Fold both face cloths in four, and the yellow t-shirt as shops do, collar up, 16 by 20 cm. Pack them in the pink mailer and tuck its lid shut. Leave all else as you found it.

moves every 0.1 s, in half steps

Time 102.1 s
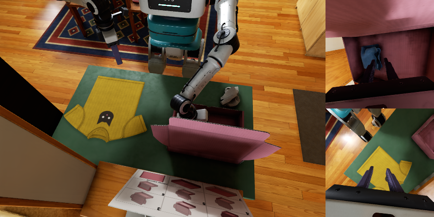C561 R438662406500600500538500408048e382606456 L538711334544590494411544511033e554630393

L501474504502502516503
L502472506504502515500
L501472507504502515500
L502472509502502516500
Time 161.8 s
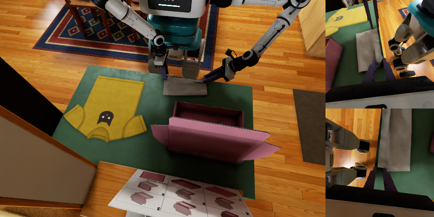C561 R491722429512599493478496402024e436597426 L547720419431572510520506598024e638631456

R496466501502496503504e492470516 L507472499503490490504
R492468499502496503500e484476515 L506472495502488486500
R489470496502496503504e477482513 L505472493502486486504
R488470492502496503500e474484513 L503472490502486486500
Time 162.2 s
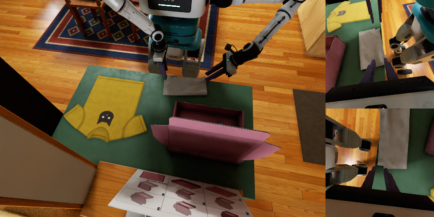C561 R490715429510599495481497402032e433591430 L549714418437578505512503599032e639629462

R487470487502496503504e472486512 L500472487502486486504
R485472484504494502500e469492512 L499474483502486486500
R485472481504494502503e469494512 L499474480503486488503
R485474478501496502500e472496510 L499476476501488489500
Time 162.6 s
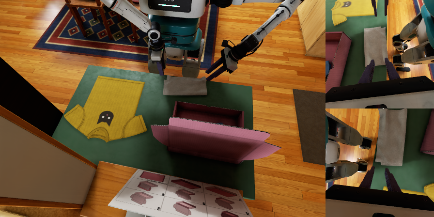C561 R487708425509600498485499401039e427589433 L549708414445584500501501600039e639629462

R484478480501498502500 L496478475501490489500
R488486484501498502500 L495484481501492492500
R491492489 L497490487501494494500
R496496495
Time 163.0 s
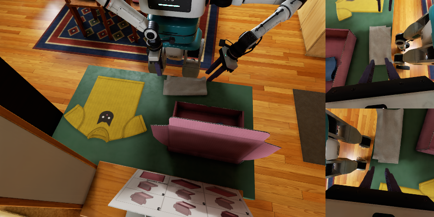C561 R484705422508600499487500401039e422589434 L548705410451587497495500600039e639629458

hold
hold
R508506491500500503500
R518514484501500504500
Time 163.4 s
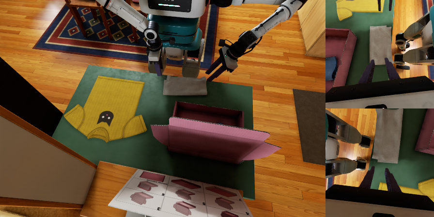C561 R484705421507600498487499401039e423589433 L548704410451587497495501600039e639629457

R530528476502500506500
R535542470502498509500
R533550471502498509500
R528552478501500507500
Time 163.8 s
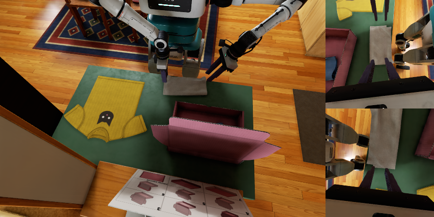C561 R491713415501600501488501401039e434597427 L548705410451587497495500600039e639629457

R522552483498500504500 L499500498
R516548488
R509538493
R508526497
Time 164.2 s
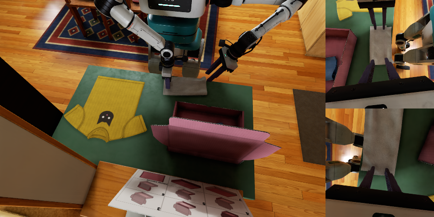C561 R495723412499600500488500401039e442605423 L548705410451587497495500600039e639629457

R503512498e499516496
hold
hold
hold
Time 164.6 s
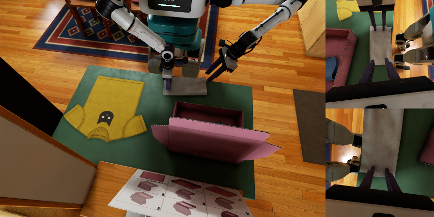C561 R496725412500600500488500401039e441607422 L548704410451587497495500600039e639630457

hold
R500502500
hold
R500504500
R500504500
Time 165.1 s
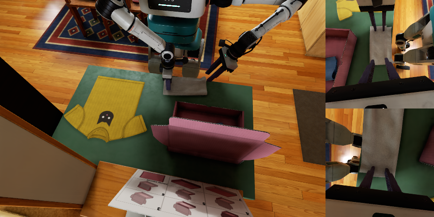C561 R496725412500600500488500401039e441607422 L548704410451587497495500600039e639630457

hold
hold
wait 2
R498502497500498500500
R495504491500496500500
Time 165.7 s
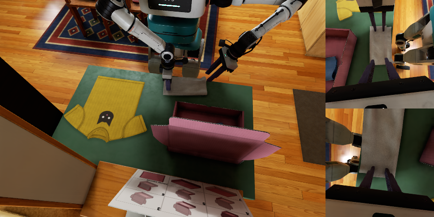C561 R495726412500600500489500401039e441607422 L548704410451587497495500600039e639630457

R496504488500494500500
R497504487500494500500
R497504487500494500500 L500500500
R496504488500494500500
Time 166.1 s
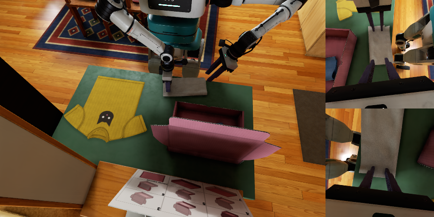C561 R495726409500600500493500400039e440609422 L548704410451587497495501600039e639630457

R496504488500494500500
R496504488500496500500
R496504485500496500500
R496502485500494500500
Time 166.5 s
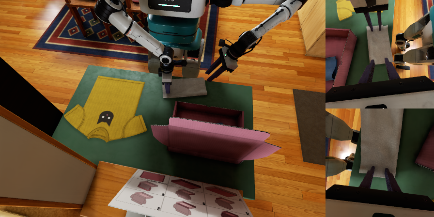C561 R494726407500600500497500400039e439610422 L548704410451587497495501600039e639630457

R496504488500494500500
R497504490500494500500
hold
R499504496
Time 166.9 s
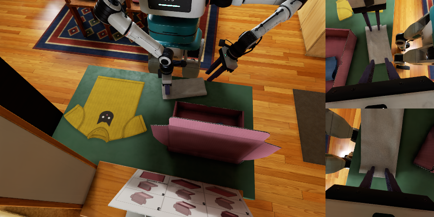C561 R493726405499600501501501400039e438611421 L548704410451587497495501600039e639630457

hold
hold
R501498504500500500508
R499494508500500500511
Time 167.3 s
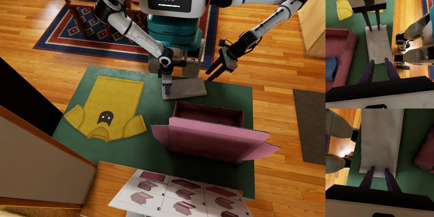C561 R493726405499600501501501400039e438610421 L548705410451587497495500600039e639630457

R501496507
R501498504
hold
hold
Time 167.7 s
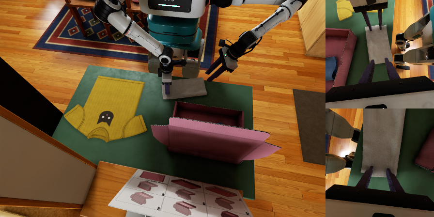C561 R493725406499600501501501400050e438610422 L548704410451587497495500600039e639630457

R500504500
R500506500
hold
R502502499
hold
R500502500
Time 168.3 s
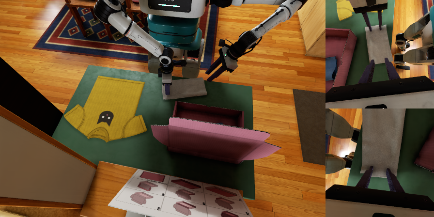C561 R493726406499600500501500400050e438610421 L548704410451587497495501600039e639630457

hold
hold
hold
R500504500
hold
R500504500
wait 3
R500506500500500500495
R499504498
R499504496500500500490
R501506494
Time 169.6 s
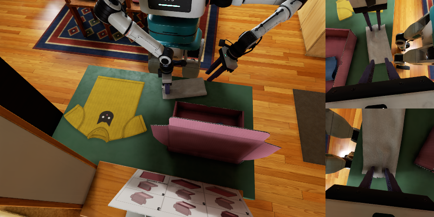C561 R493726406499600500501500400040e438610421 L548704410451587497495501600039e639630457

R499506496500500500496
R499504496
R498504494500500500495
R499506493
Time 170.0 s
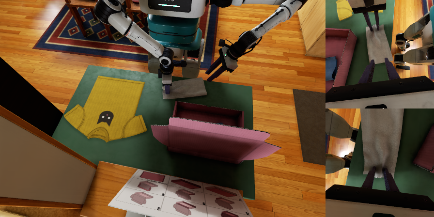C561 R493726405499600500500500400031e438611421 L548704410451587497495501600039e639630457

R499506493500500500495
R499504493
R498504494500500500496
R498506494
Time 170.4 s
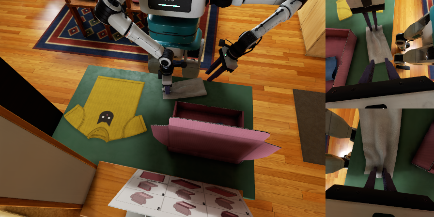C561 R493726403499600500500500400022e438611421 L548704410451587497495501600039e639630457

R499506496500500500495
R498504494
R499504493500500500497
hold
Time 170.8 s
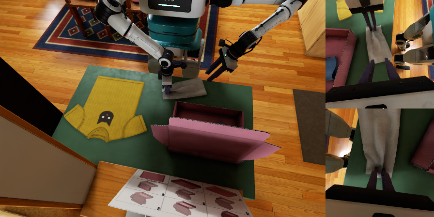C561 R493726402499600500500500400015e438612421 L548704410451587497495501600039e639630457

hold
R499506498499500498507
hold
R499504496500500500513
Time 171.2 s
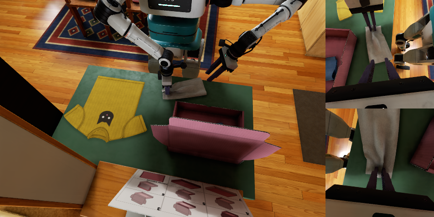C561 R493726402500600500501500400022e438612421 L548704410451587497495501600039e639630457

R499504493
R499504493500500500505
R499504493
R499504493500500500505
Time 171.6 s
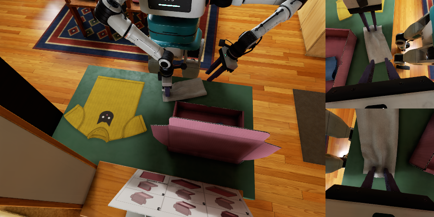C561 R493726401500600500501500400033e438612421 L548704410451587497495501600039e639630457

R499504493
R499504493500500500506
R498504494
R498504494500500500505
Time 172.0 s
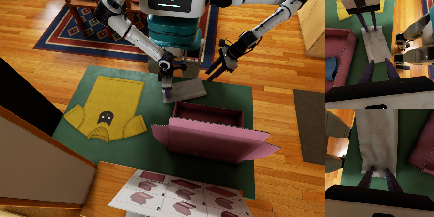C561 R494726399500600500501500400044e438613421 L548704410451587497495501600039e639630457

R499506493
R499504493500500500506
R499504493
R497506492500500500506
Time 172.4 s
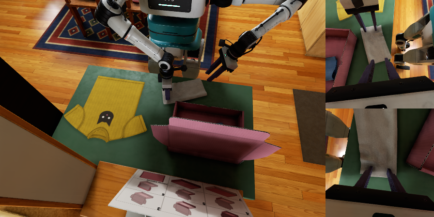C561 R494726398500600500501500400055e438614421 L548704410451587497495501600039e639630457

R498504494
R498504494500500500506
R499506493
R499504493
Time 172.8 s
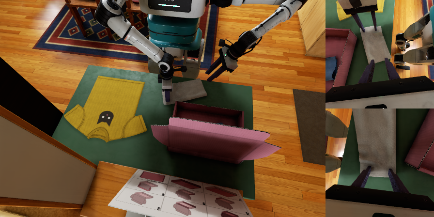C561 R493726397500600500501500400066e438614421 L548704410451587497495501600039e639630457

R498504494
hold
hold
R500488500
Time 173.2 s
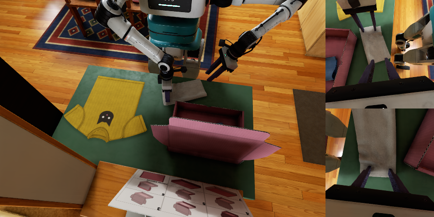C561 R493726396500600500501500400066e438614421 L548704410451587497495501600039e639630457

R498472501500500500496
R496454501499502496500
R491442505498502491490
R476438514500504487500
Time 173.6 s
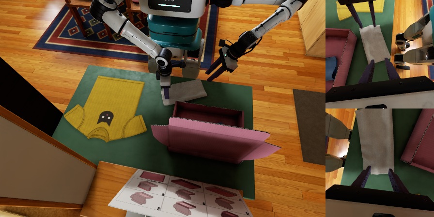C561 R492717396503600499500499400066e433608423 L548704410451587497495500600039e639630457

R460444524500504484485
R450456530500504484500
R448466534502504486500
R457478526503502490500
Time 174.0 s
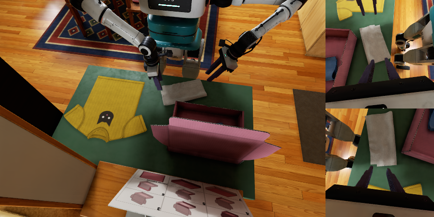C561 R484707401513599499497499400051e414602431 L548704410451587497495500600039e639630457

R471488518501502494500
R485496510
hold
hold
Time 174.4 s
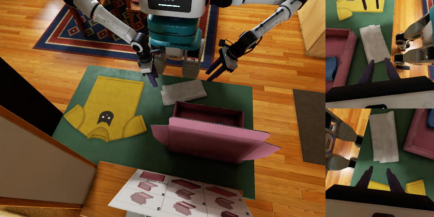C561 R478705405517598499495499400051e408601434 L548704410451587497495500600039e639630457

hold
R506504501500498503497 L497502500502498496503
R511508504499494506493e525492490 L492506499503496490508
R518514506499492508500 L485512497502492483500
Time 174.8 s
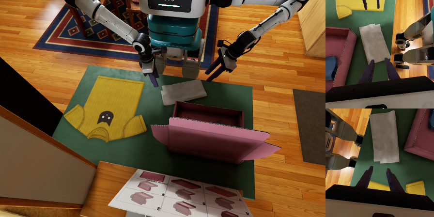C561 R479705405516599499497499400051e411600433 L548705410453588497494500600039e638630454

R523520507497490510496 L482516494503488478510
R525526509496490511500 L482522494504488473500
R522528508497490512496 L483528495504488473504
R519530508497490512500 L483532495503486475500
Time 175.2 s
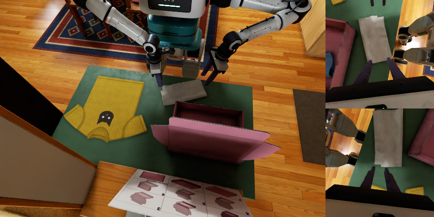C561 R484711407507600498505497400036e422600428 L544710408472596496485499599056e632632437

R516534508497490510500 L485534497504486476500
R513538507498492507500 L485536497504490476500
R512540506498494507500 L488538497504492476500
R509540505 L490542497504494479500
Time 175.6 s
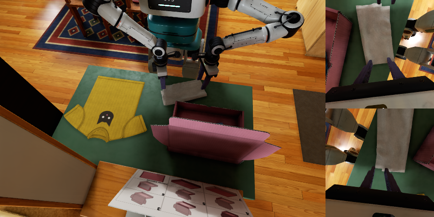C561 R488719408500600496512496401036e431604424 L540718408490599498476500597056e620636419

R508538504500498500497 L494542499505494483503
R504530502499500498497 L494532499503496488500e464510467
R501520502 L497522500
R500508500500500500500 L500510500500500497500
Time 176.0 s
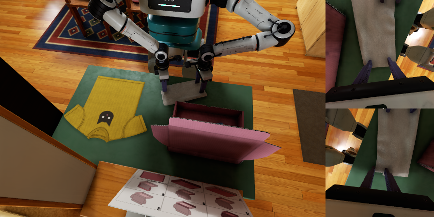C561 R489726409500600496512496401033e434608423 L539725407499600500473500596059e612639412

R501502502 L500504503502500499497
hold
L500500500
L500500500500500500496
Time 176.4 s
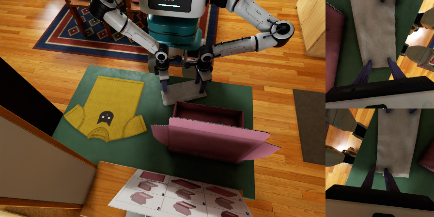C561 R489726409500600496512496401033e434608422 L539725408500600500473500596058e612639412

L500500500500500500510
L500500500500500500503
hold
hold
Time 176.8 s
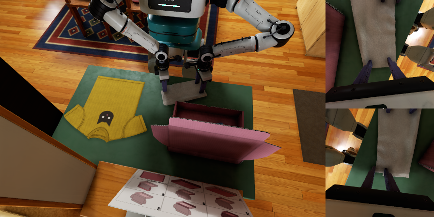C561 R489726409500600496512496401033e434608423 L539725407500600500473500596058e612639412

R499502498
R499504498 L500502500
R500504500 L500504500
R500506500 L500506500
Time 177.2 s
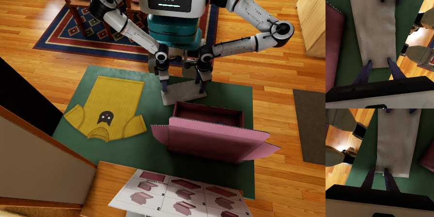C561 R489726409500600496512496401033e434608422 L539726407500600500473500596058e612639412

L500506500
L500506500
R500504500
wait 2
R499504498500500500496
R500504497
R501506494500500500490
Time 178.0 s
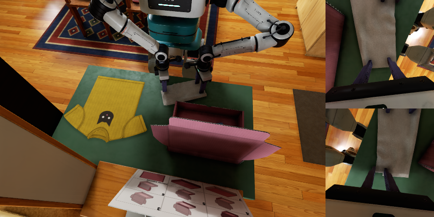C561 R489726409500600496512496401023e434609422 L539726407500600500473500596058e611639412

R499504493
R499504493500500500496
R499504493
R501504494500500500495
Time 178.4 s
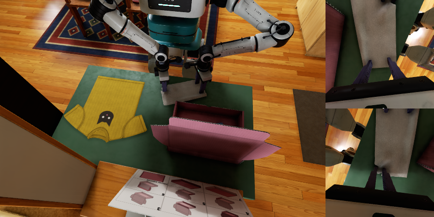C561 R489726407500600496512496401015e434609422 L539726407500600500473500596058e611639412

R499506493
R501504492500500500493
R501504489500500500493
R501506492500500500495
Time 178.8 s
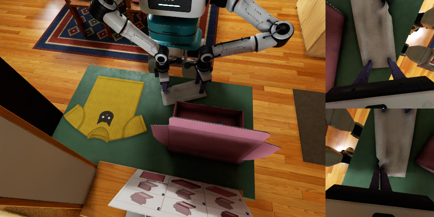C561 R489726406501600496512496401002e434610422 L539726407500600500473500596058e611639412

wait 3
R499504498
hold
hold
R500498497
R500494497501498502500
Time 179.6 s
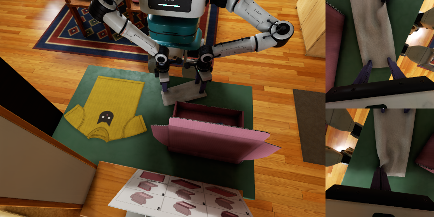C561 R489726405500600496512496401002e434610422 L539726407500600500473500596058e611640412

R502486496504498502500
R504478492504498502500
R504476489503496500500
R504478489504496499500
